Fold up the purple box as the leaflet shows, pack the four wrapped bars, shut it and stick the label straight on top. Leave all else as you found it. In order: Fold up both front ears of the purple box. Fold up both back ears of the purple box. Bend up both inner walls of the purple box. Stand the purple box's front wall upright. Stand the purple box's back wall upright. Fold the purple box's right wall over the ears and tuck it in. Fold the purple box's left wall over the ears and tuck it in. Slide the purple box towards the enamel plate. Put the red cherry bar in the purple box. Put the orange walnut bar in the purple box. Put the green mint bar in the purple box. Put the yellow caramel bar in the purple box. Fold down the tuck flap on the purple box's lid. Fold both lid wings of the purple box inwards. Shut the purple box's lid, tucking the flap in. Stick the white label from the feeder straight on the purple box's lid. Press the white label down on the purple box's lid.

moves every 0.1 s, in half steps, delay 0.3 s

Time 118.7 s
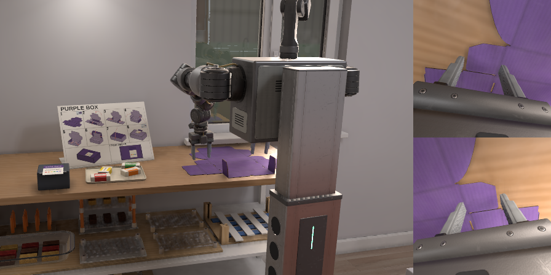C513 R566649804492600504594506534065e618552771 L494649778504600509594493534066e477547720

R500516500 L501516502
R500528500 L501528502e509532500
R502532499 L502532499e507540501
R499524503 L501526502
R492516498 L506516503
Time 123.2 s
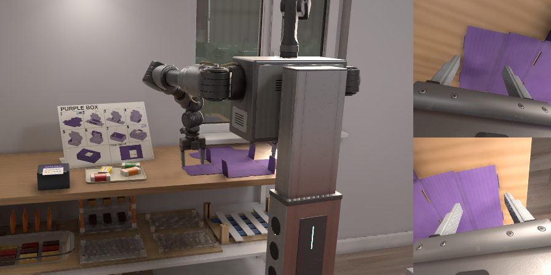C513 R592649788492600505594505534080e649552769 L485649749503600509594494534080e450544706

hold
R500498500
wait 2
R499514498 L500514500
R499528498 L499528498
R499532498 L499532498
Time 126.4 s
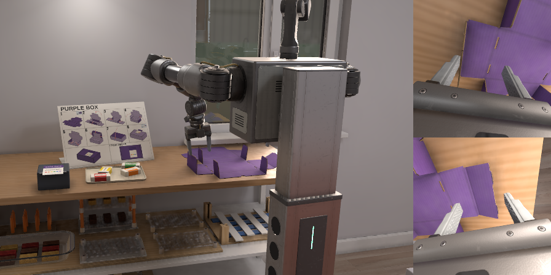C513 R585634785487599503593511534080e648544770 L491634751508599512593488534080e448537704

R377524437509500495500 L589528433514500513460
R381544449509500495500e347500499 L590532435514500513460e602516558
R396572463509500495500e357518489 L592530434514500513467
R418588479509500495500e381542483 L586526437514498513500
R454568486505500497500e436548487 L557516458
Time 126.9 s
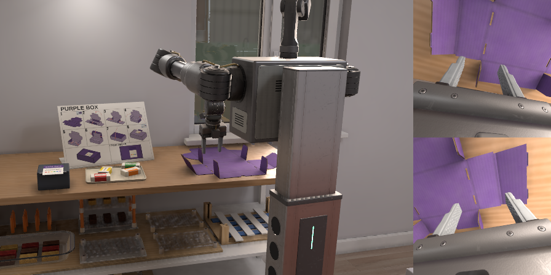C513 R562629771492599511594504534084e628541772 L508631737497597523594495533056e457532710

R482532496
hold
L497502499500500500500
hold
hold
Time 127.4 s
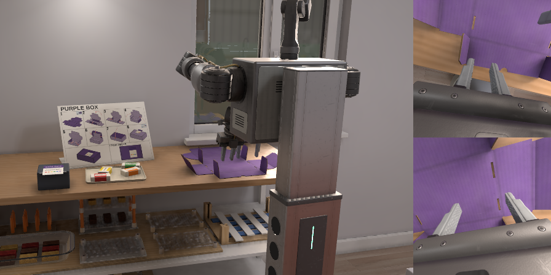C513 R548643767494599516594500534084e604547769 L522635727490595530594500534030e482535721

hold
hold
hold
hold
hold
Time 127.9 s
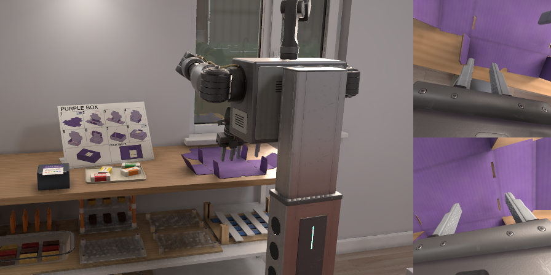C513 R548643767494599516594500534084e604547769 L522635727490595530594500534030e482535721

R503500501
hold
hold
R500500500
hold
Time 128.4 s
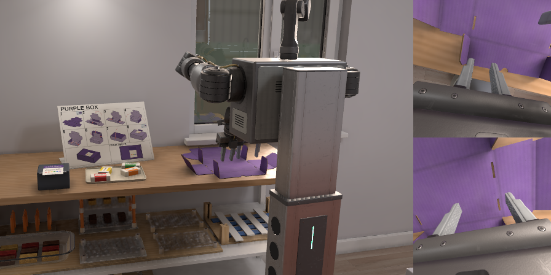C513 R548644767494599516594500534084e604547769 L522635727490595530594500534030e481535721

hold
R467528490 L467498489
R438556482 L437496480
R439568481 L439500481
R466558491 L466508491500498500497
R493536499 L492520498
R505522502501500502500 L505528502
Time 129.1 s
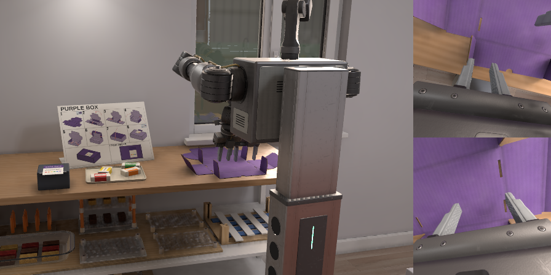C513 R543649766494599516594500534084e598552767 L517635725489595530594500534030e475535719

L504538503500500500497
L497538504
L497524504499500498497
L500508504
L502500504500502500497
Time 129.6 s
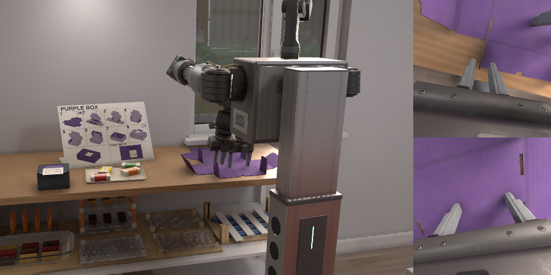C513 R538654764494598517594500534083e594556765 L513640724489595530594500535024e472540718

hold
L499502503500500500497
hold
L499502503498500501497
hold
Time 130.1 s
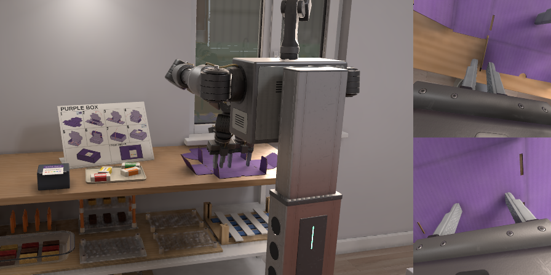C513 R538654764494598517594500534083e594556765 L513643724490595530594499534018e471543718

L500500504500500500497
hold
L499500503500500500497
hold
hold
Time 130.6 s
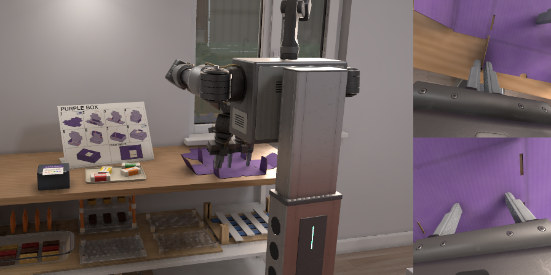C513 R538654764494598517594500534083e594556765 L513643723489595530594500534008e471543718

L496500502
L499498507496500500500
L503494514
L500486525490500499500
L494482535486500496500
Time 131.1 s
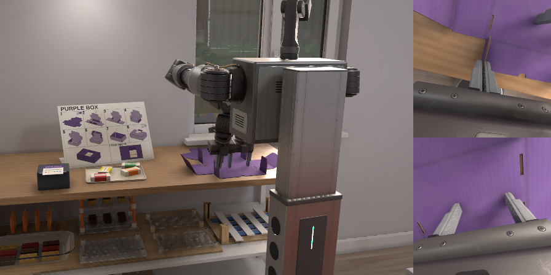C513 R538654764494598517594500534083e594556765 L513643724490595530594499534003e471543718

L487480548483500493500
L482482560482500492500
L481490570481498490500e472482486
L479502575479498491500
L478516573479498491500
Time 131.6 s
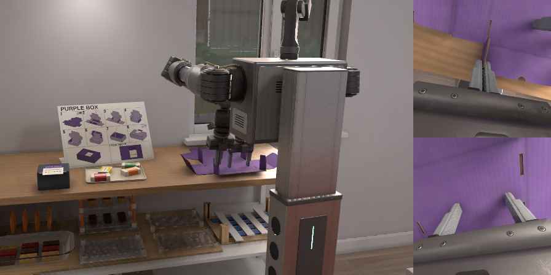C513 R538654764494598517594500534083e594556765 L512640728492598520594501534003e466539716

L481528570478498489500
L482538560479498491500
R504522500500498500500 L487542551482500492500
R504520500514498504500 L491538537487500493500
R506520499528498510500 L494532526491498496500
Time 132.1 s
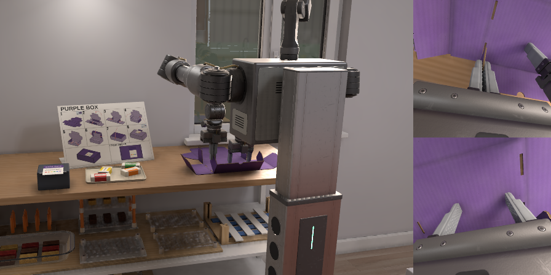C513 R538654764494598517594500534083e594556765 L507640743499600501594500534003e464539714

R506518499539498513500 L498524517
R506518499542498514500 L500518512
R506518499533498510500
R506520499520498507500 L501510506500500500527
R504520500508498502500
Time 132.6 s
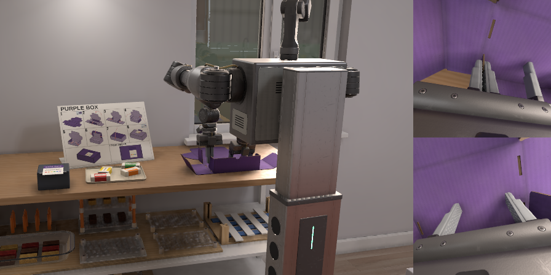C513 R538654764488593534594500534083e594557765 L504647750504599488594500534003e470545717

L500508504
hold
hold
L499496503
L498492505
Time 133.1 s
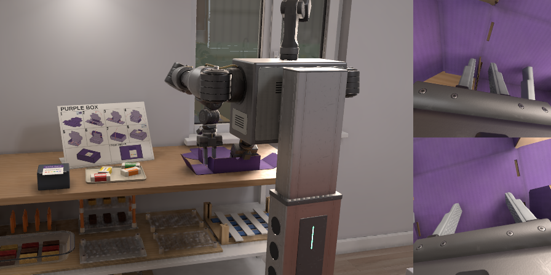C513 R538653764482585549594500534083e591560763 L504648751504599488594500534030e471546718

L493482513
L487476523503500501500
L476472552509498504500
L469474581517498507500
L465476599522500506500
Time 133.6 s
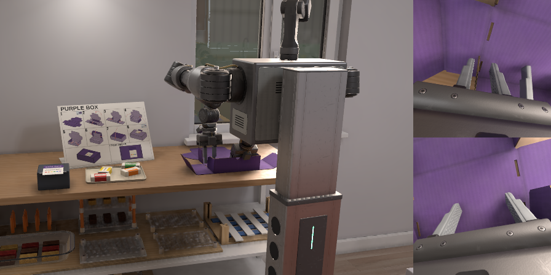C513 R538653764482585549594500534083e591560763 L504646752504599489594500534030e470545717

L464474601524502507500
L464472601525500509500e526482511
L466474596523500508500
L478484564515500506500
hold
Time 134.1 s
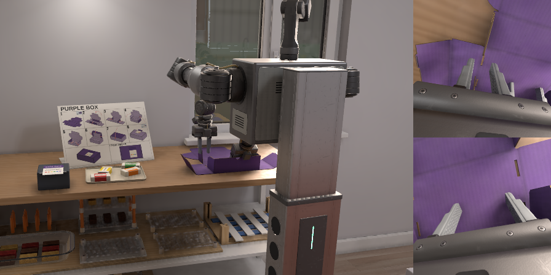C513 R538653764482585549594500534083e590560763 L496639770500600503594499534030e474541719

hold
L499502503
hold
hold
L500520504500500500497
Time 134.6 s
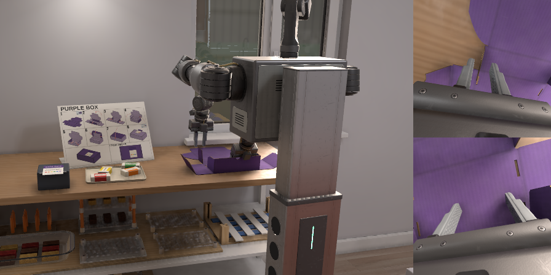C513 R538653764482585549594500534083e591559763 L491635782495599513594500534030e478539720

L499534507
L499544507
L498538508500502500497
L498526505
L500512504500500500497
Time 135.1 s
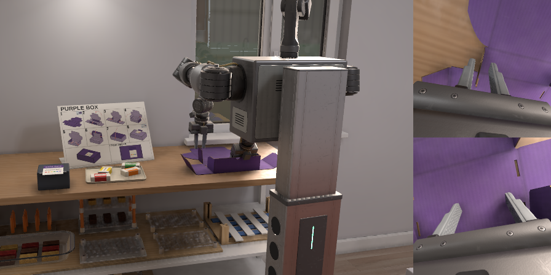C513 R538653764482585549594500534083e591559763 L491639783495599513594500534027e479541720

hold
L499502503500500500497
hold
L499502503500500500497
hold
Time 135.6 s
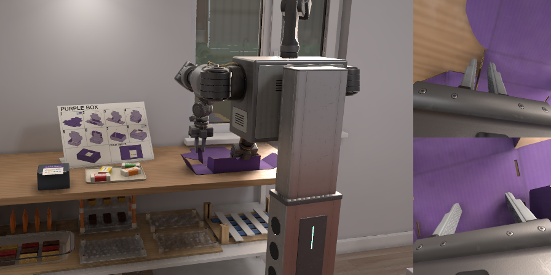C513 R538653764482585549594500534083e591559763 L491643783495599514594500534018e481546721

L499502503500500500497
hold
L499504503500500500497
hold
L500504504500500500497
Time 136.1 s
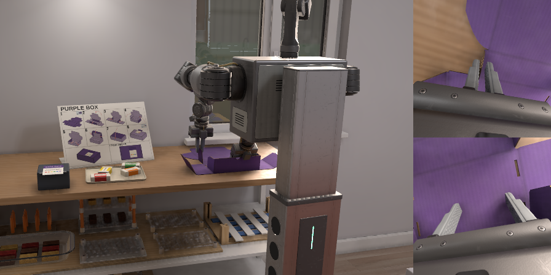C513 R538653764482585549594500534083e591559763 L491643783495599514594500534012e480545721

L500502504
hold
L500498500
L507494496503500501500
L511486487506500503500
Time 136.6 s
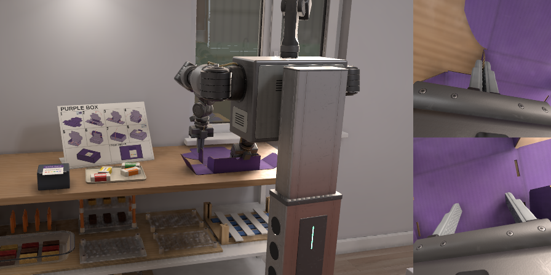C513 R538653764482585549594500534083e590559763 L492643783496599514594499533003e480546721

L513480474510500506500
L517480461515500506500
L521482450516500505500
L524490439518500504500
L526500436518502504500
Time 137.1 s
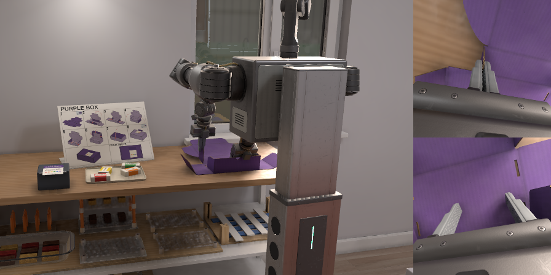C513 R538653764482585549594500534083e591559763 L494640780492598520594501534003e476542719

L526514436519502506500
L526528438519502506500e493514499
L522538445516502505500
L519544456514502504500
L513540470511502503500
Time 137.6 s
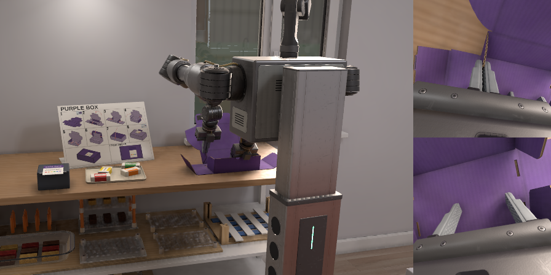C513 R538653764482585549594500535083e591559763 L498639766486592538594500534003e465538715

L512534480507502501500
L506522490
hold
L503514496497500499500
hold
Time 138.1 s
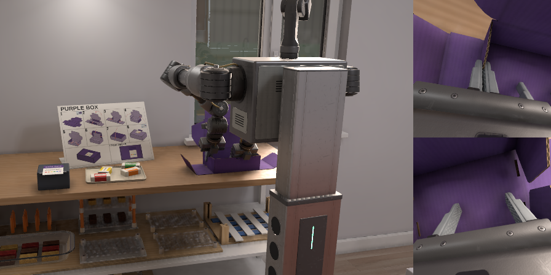C513 R538653764482585549594500535083e591559763 L502646758483586549594499534003e467545716

hold
hold
L499526507e493526495
L495538516500500500500e488548491
L491544521503500501500e490552490
L492544523503500501500
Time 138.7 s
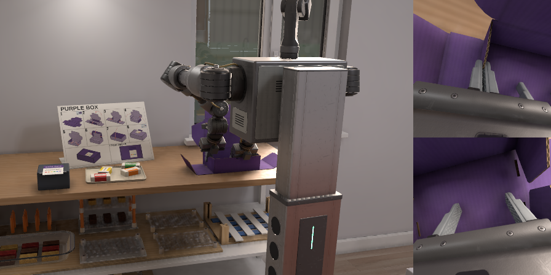C513 R538653764482585549594500535083e591559763 L502646758483586549594500534003e467545716

R504522503 L494538519503500501500
L495532516503500501500
hold
hold
hold
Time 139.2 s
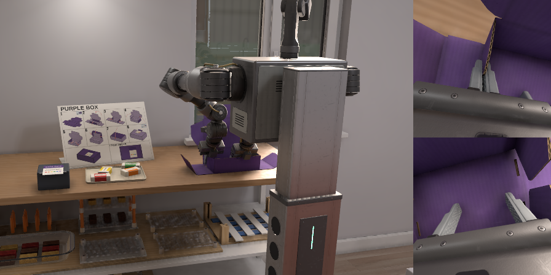C513 R538653764482586549594500534084e591559763 L500650761481584550594500535003e466552715

R504508503 L499526510499500498500
R504488503 L499530507494500497500
R503446501496498502500 L498532505491500496500
R505406502489496506500e530420522 L499530503494500497500
R528400514484496509500 L500526500
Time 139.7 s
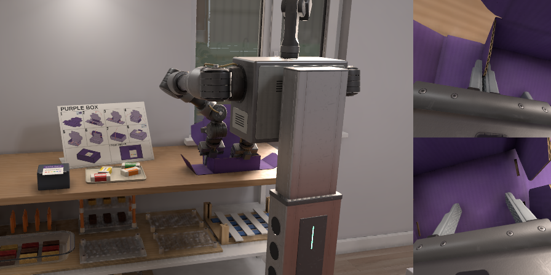C513 R538653764483586548594500534084e591559763 L500651761482585549594500535003e466552715

R560424527481498508500 L500522500502500499500
R591460542481498506500
R606486549481498506497
R612502551481498506500
R614502550482498505500
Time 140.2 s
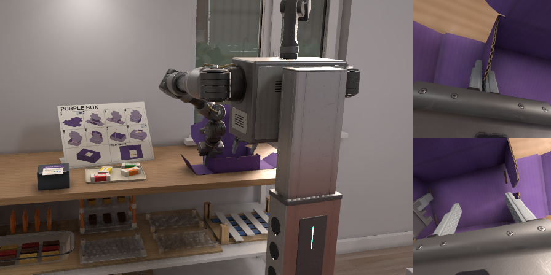C513 R544636765479589540593507535084e603545769 L500653761484589544594500534003e465552715

R615502549482498505500e659494479
R614502550481498506497
R614504550481498506500
R607514546481498506497
R580548534482498505500
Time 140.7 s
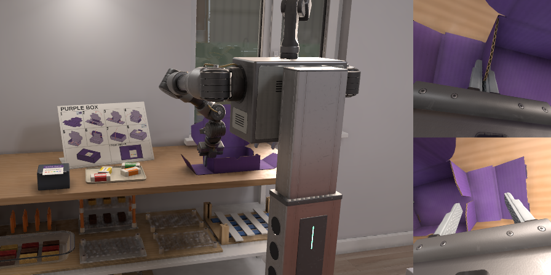C513 R571634777474593525592516535081e644544770 L500653761484589543594500534003e465552714

R547580520484498504497
R518568508490498503500
R505532504496498502497
R499504503500500500500
R500500500499500498497
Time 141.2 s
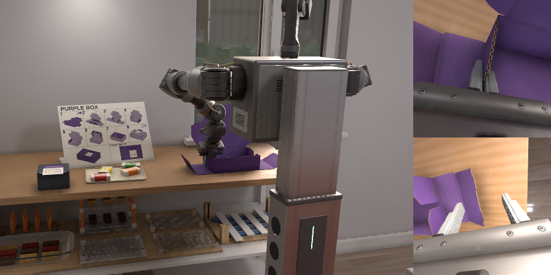C513 R594642787469595509591526533072e667548763 L500653761484589543594500534003e465552714

hold
R496502502500500500497
hold
R499502503500500500497
hold
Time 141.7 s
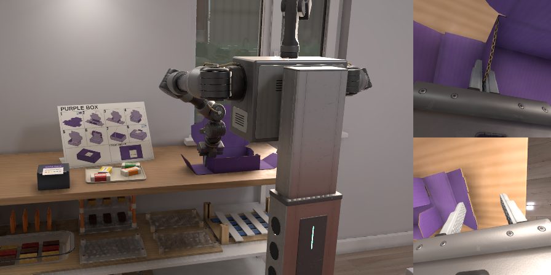C513 R595645787469595507590527533066e667550763 L500653761484589543594500534003e465552714

R499502503500500500497
hold
R498502501500500500497
hold
R498502501500500500497
